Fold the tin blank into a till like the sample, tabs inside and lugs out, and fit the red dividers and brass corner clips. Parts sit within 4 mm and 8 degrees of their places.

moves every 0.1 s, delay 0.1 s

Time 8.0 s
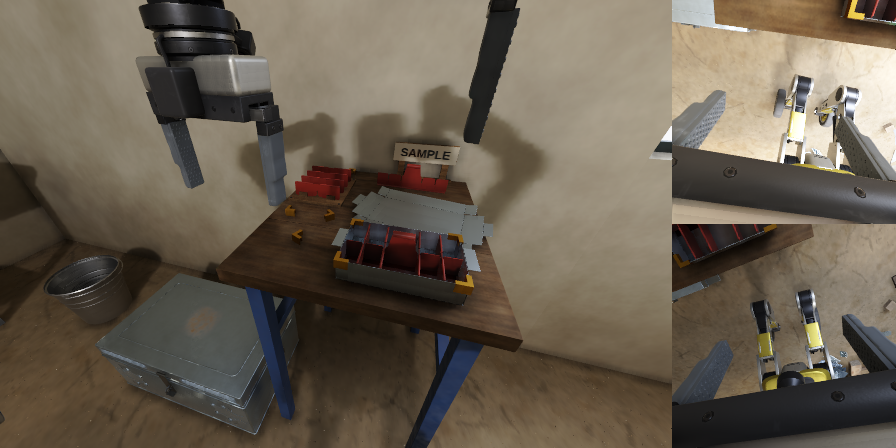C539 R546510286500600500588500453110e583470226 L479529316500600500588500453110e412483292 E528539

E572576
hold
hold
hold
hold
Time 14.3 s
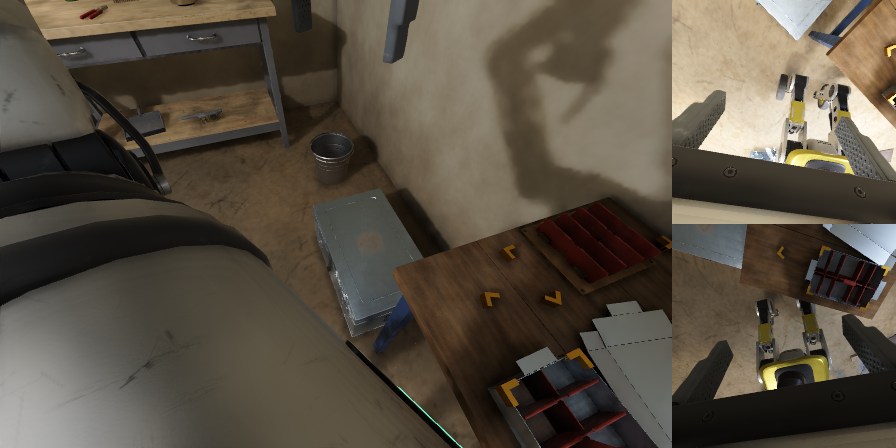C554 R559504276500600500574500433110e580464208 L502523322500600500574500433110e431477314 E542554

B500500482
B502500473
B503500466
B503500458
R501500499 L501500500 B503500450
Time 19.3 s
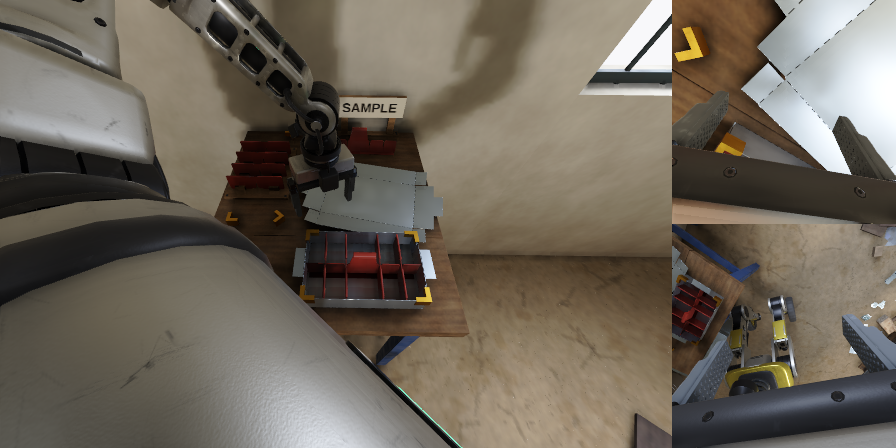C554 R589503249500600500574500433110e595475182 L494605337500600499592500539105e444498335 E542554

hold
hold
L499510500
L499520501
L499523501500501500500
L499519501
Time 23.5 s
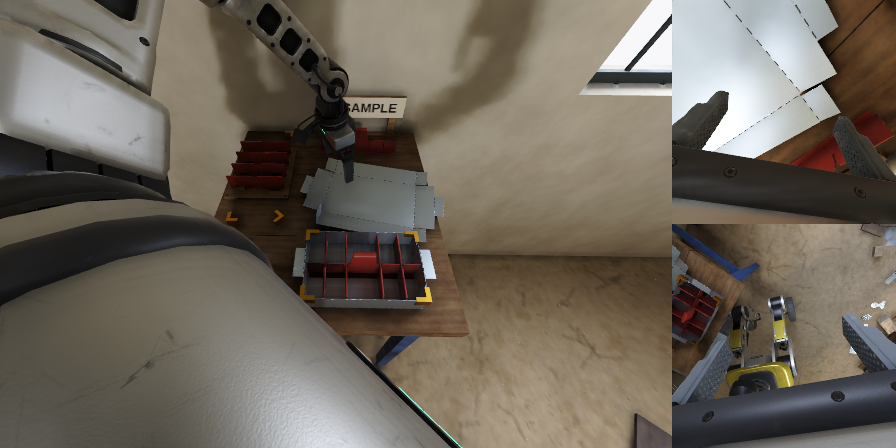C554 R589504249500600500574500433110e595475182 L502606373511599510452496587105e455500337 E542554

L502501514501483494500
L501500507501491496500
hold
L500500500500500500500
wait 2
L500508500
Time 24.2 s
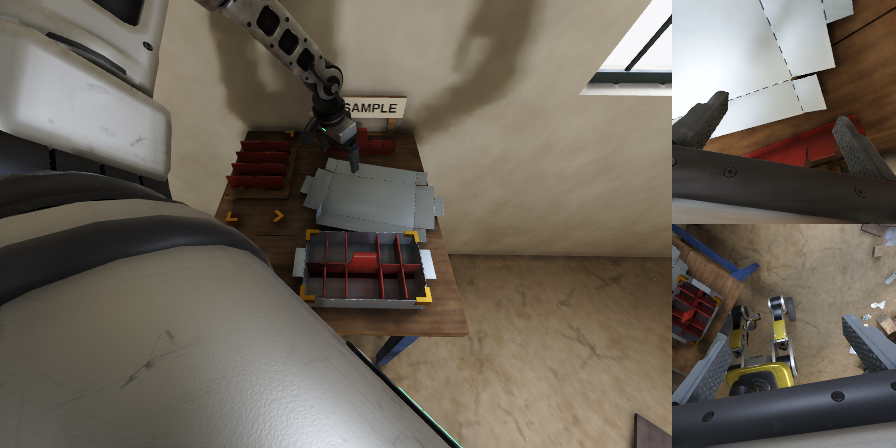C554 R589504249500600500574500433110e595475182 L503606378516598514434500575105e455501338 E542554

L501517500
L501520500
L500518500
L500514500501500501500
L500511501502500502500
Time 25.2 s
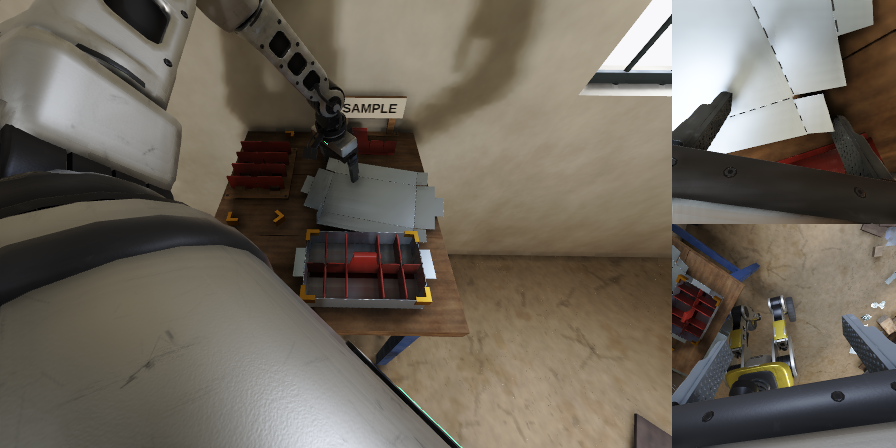C554 R589504249500600500574500433110e595475182 L504614378516597516434498575099e460506340 E542554

L499506500505500505500e517495498
L500505499506501506500e524492497
L501504499508502508495e529491496
L502503499509504509500e528491495
L503504499509506508492e521497497
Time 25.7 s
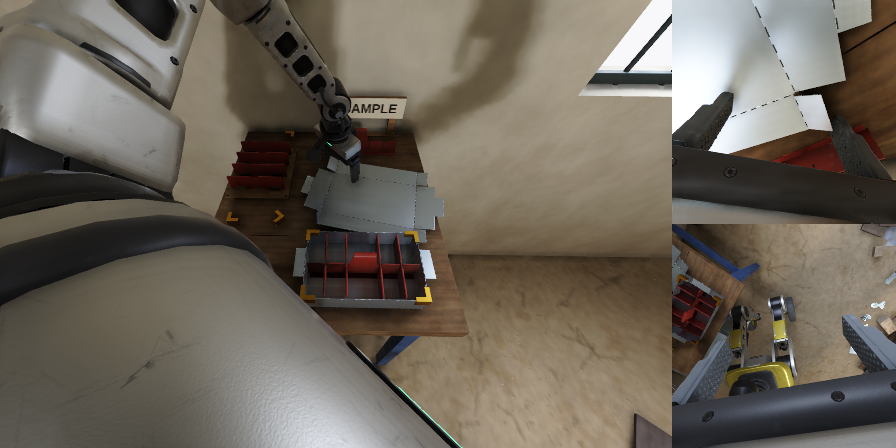C554 R589504249500600500574500433110e595475182 L505613378508597525436486576095e467502338 E542554

L504505499507508507500e513501499
L504506499506508505492e508503500
L503507499504506504500e508503500
Le505504501
hold
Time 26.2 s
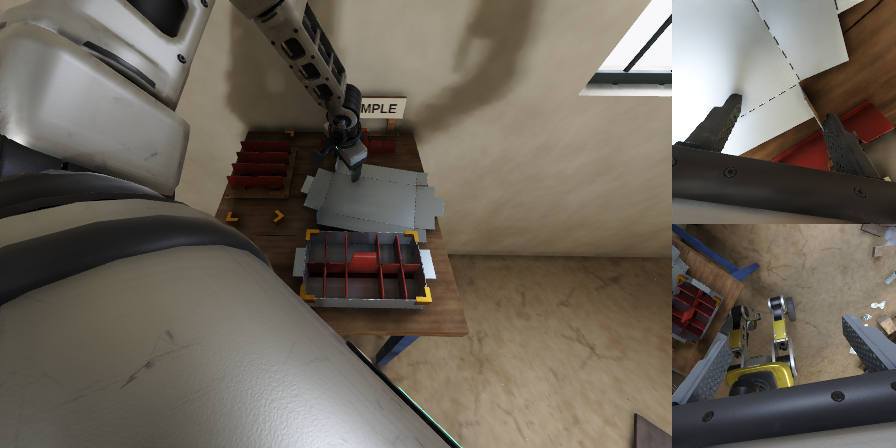C554 R589504249500600500574500433110e595475182 L507612377505594533446474580080e469501338 E542554

hold
hold
L498496500500500501500e494499500
L499485501500500500500e481496500
L501474500498500500500e471497500
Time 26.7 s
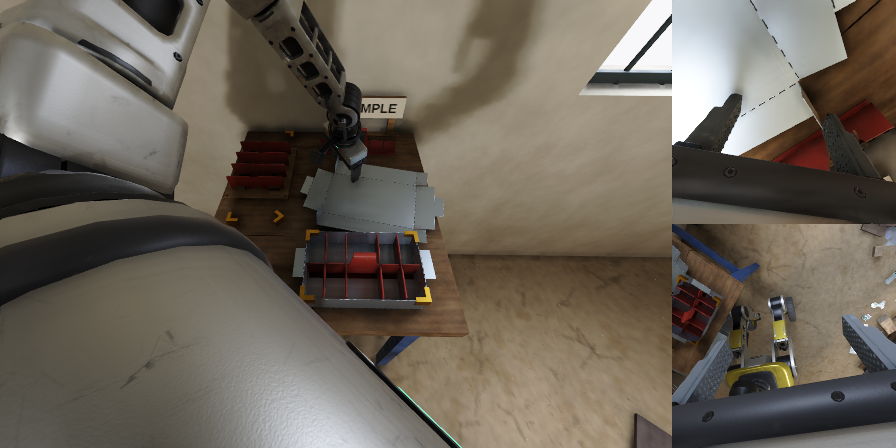C554 R589504249500600500574500433110e595475182 L506609377505594532446475580081e464501337 E542554

L500468496494500501500e471495498
L499461490486500503500e474493496
L500454484480500503500e478492495
L501451480480501502500e483492495
L501453482485501502500e488490494
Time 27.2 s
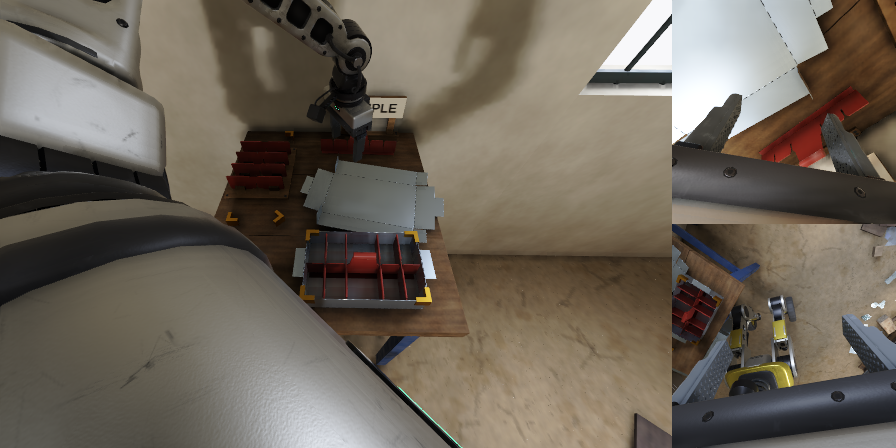C554 R589504249500600500574500433110e595475182 L507590372502599512447491584081e453498336 E542554

L501462487491500502500
L501473491496500501500
L500486495
hold
hold
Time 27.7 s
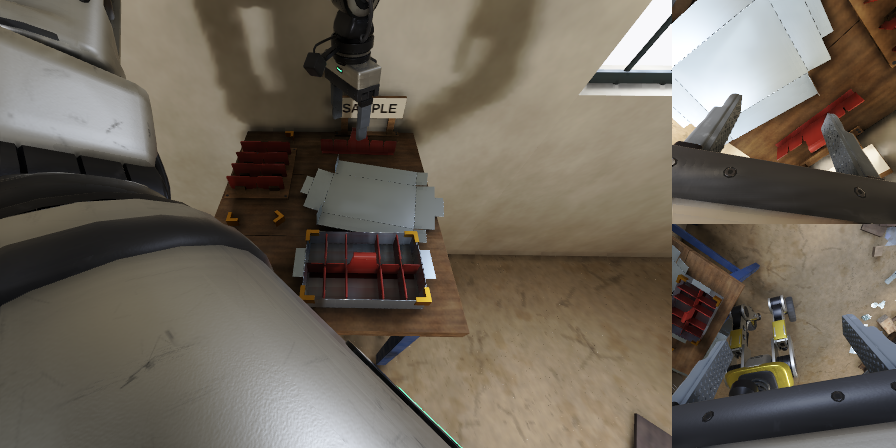C554 R589504249500600500574500433110e595475182 L507575367500600501448500585081e449493334 E542554

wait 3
L500500501
L497499502500499500500
L494497503500498500500
L490494505501497500500
L487493507502497501500
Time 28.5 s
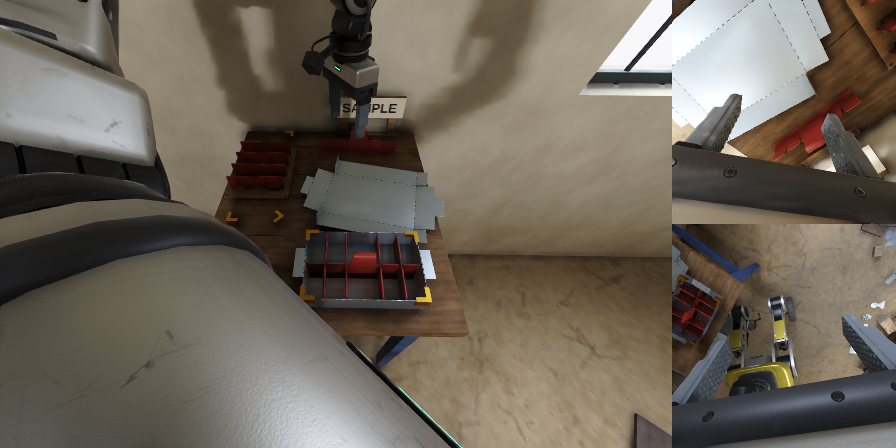C554 R589504249500600500574500433110e595475182 L506575367500600500446500584081e448493333 E542554

L484492507502496501500
L481491508502495500500e487495494
L478490509502494500500e485494492
L475489509502493500500e483495492
L473489508502492500500e481497491
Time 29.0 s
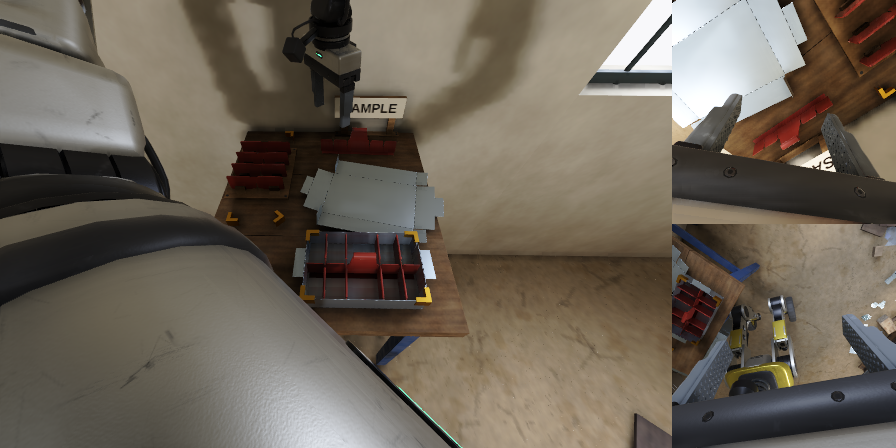C554 R589504249500600500574500433110e595475182 L495570372499600504439496579081e439491330 E542554

L471489507502492500500e479498490
L469490505501492500500e478500490
L468491504500492499500e477501489
L468494502500491499500
L469496500500491499500
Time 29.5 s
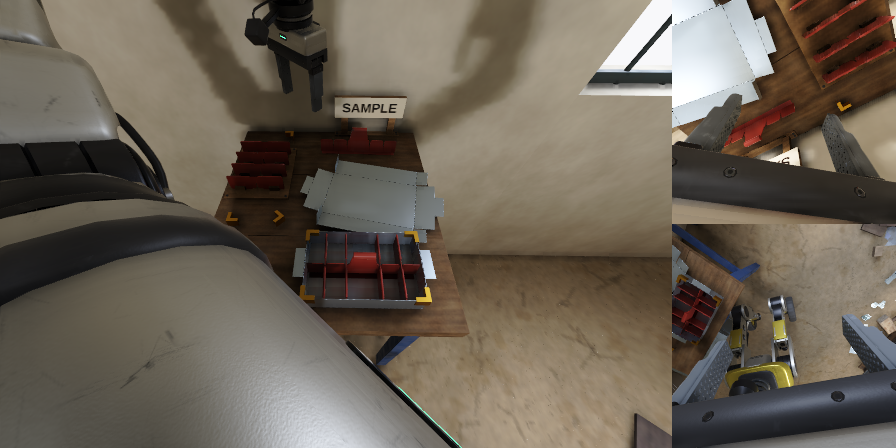C554 R589504249500600500574500433110e595475182 L481565375500600506429496570081e429491325 E542554

L470498498499491498500
L472501496498492497500
L476505493497492497500
L479507491496493497500
L483509490496494496500e480519492
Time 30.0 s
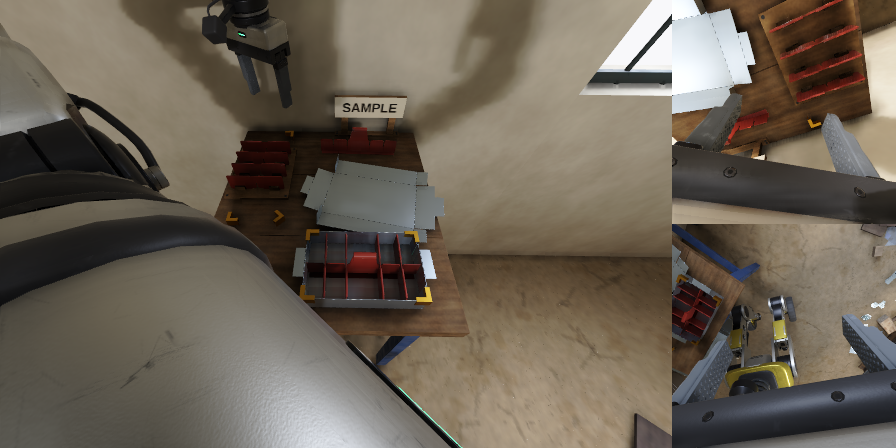C554 R589503249500600500574500433110e595475182 L465565373504600503417502556081e414497318 E542554

L488512489496495496500e480524493
L494514487495496495500e484525496
L499514487495498495500e487524497
L505514486494499496500e491526500
L510515486494501496500e494527502
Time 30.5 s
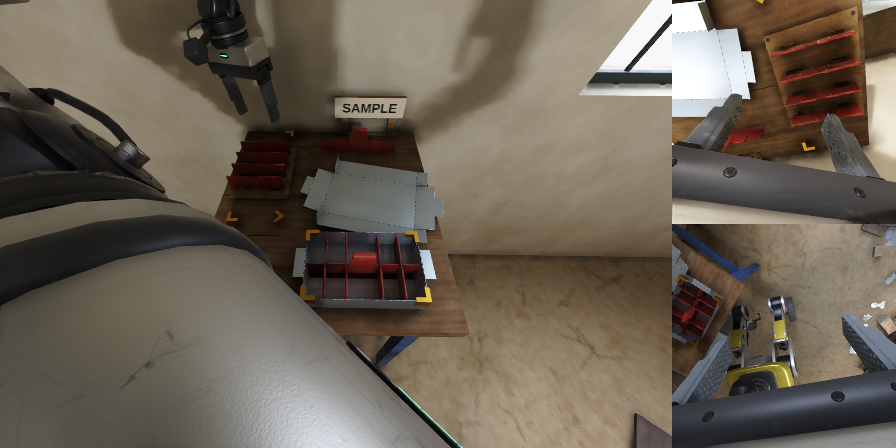C554 R589504249500600500574500433110e595475182 L461571366513599496415514550081e406510315 E542554

L514514486495502496500e497527504
L518511486496503496500e500526506
L521509487496505497500e504524509
L524507488496506497500e507520511
L525506488497507498500e509517511
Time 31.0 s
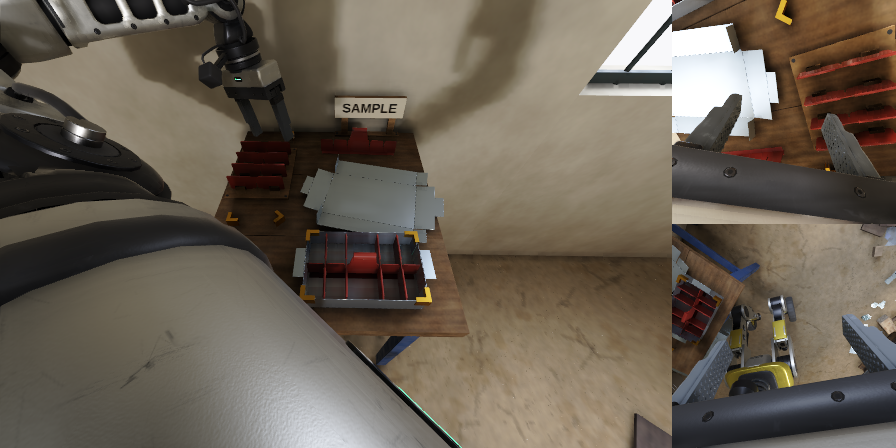C554 R589504249500600500574500433110e595475182 L470577359519597486419524553081e407523319 E542554

L526503488498507498500
L526500489499508499500
L526498490501509500500e514512514
Re500498499 L525496490501509501500e515504513
L523494492502508501500e515500513
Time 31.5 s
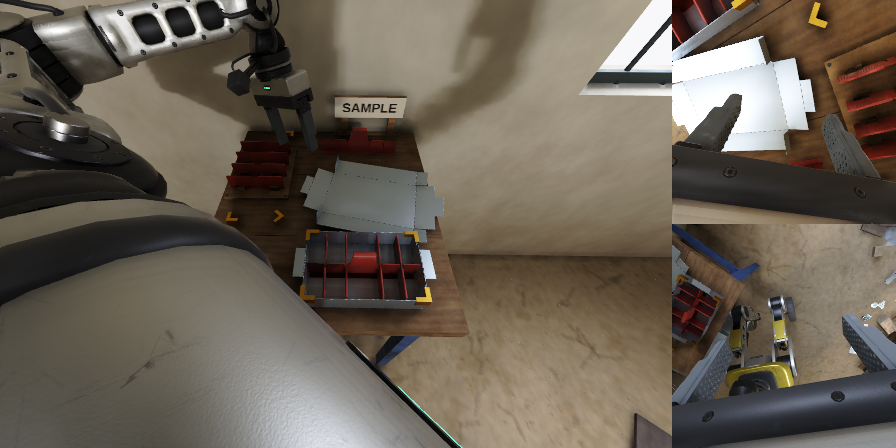C554 R589504249500600500574500433110e595475182 L482579354519596481427526563081e412530324 E542554

L522492492503509502500e516499514
L520491493504509503500e516497513
L517491495504507503500e515495511
Re500499500 L515490496504507503500e515493510
Re499500500 L513491496505506503500e514492508
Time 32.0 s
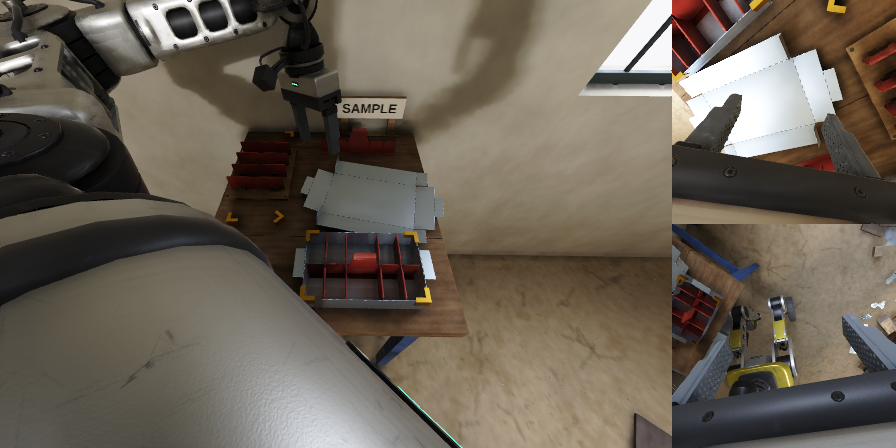C554 R589504249500600500574500433110e595475182 L493575350512598485436520574081e420529331 E542554

L511491497505506503500e513493507
Re499499500 L509490498505505503500e511492506
L508491499505504503500e511491505
L506492499505504503500e509492504
L505492500504504503500e507490503
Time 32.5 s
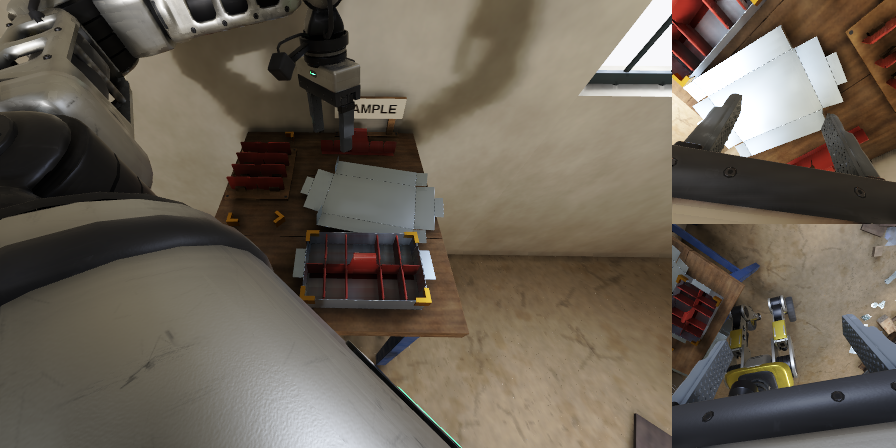C554 R589504249500600500574500433110e595474182 L499569349505600494444508582081e428523335 E542554

L504493500503503502500
L503494500503502502500
L502496500503501502500
L502497500
L501498500501501501500
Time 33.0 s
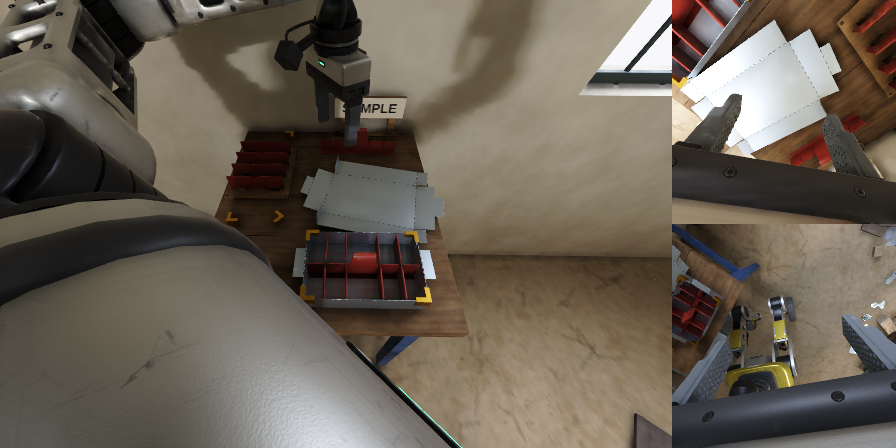C554 R589504249500600500574500433110e595474182 L501566349501600499447501585081e430521336 E542554

hold
L500500500500500500500
hold
hold
L509507503500509500524e508497503
L519516507500519500500
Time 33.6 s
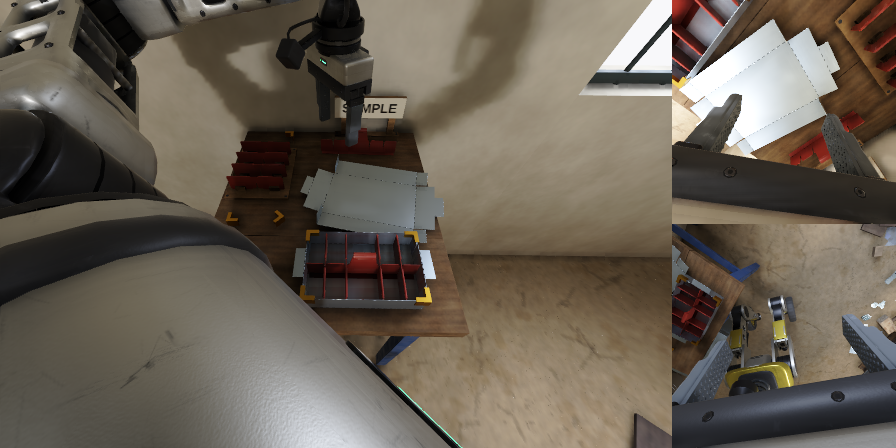C554 R589504249500600500574500433110e595474182 L502567349500600500451500587089e432520336 E542554

L529524511500529500500
L535529513500535500500
L539532515500539500500
L540533515500540499500
L540533515500541499500
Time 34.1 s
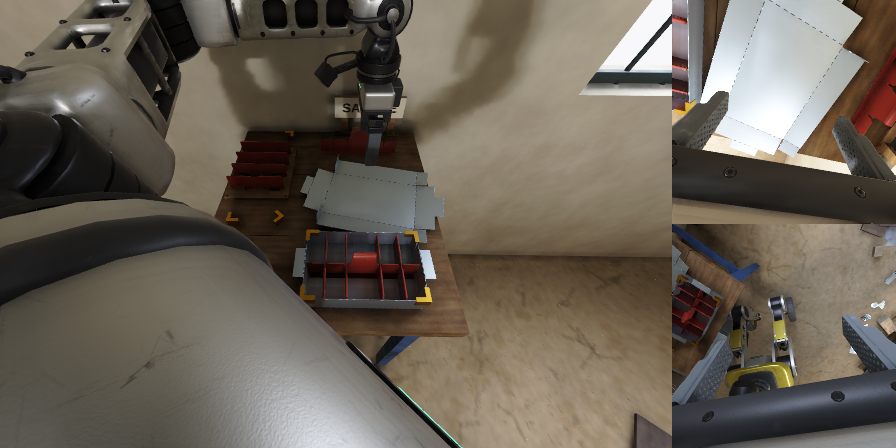C554 R589504249500600500574500433110e594474182 L520582356500600499513501599105e450524342 E542554

L540533515501541499500e542509503
L540533515501540499500e544511500
L540532515501540499500
L539532514501539499500
L536529513501536499500
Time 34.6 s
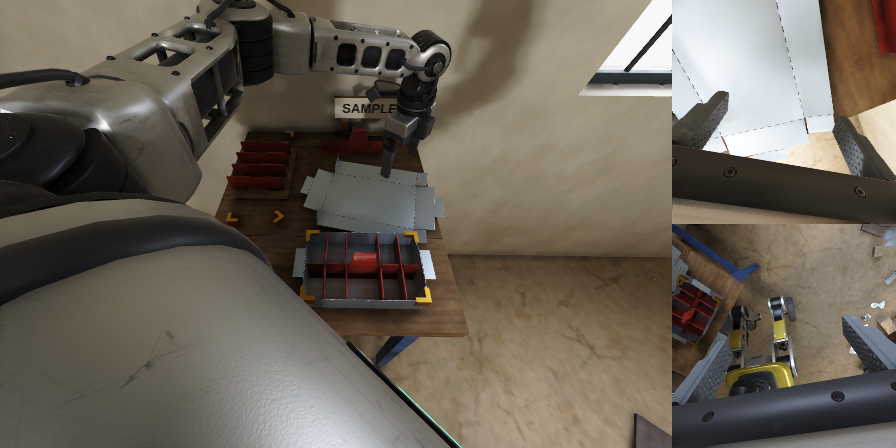C554 R589504249500600500574500433110e595474181 L541599364500600500576500565105e474531341 E542554

L529523511501529500500
L521516508500520500500
L511508504500511499500
hold
L500500501
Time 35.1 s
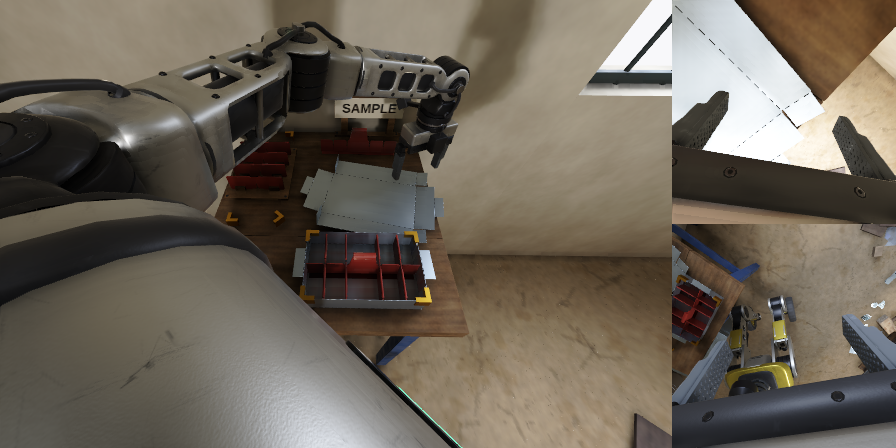C554 R589504249500600500574500433110e594474181 L550607367500600499593500537105e486536337 E542554

hold
hold
L500509500
L499517500500499500500
L499520500
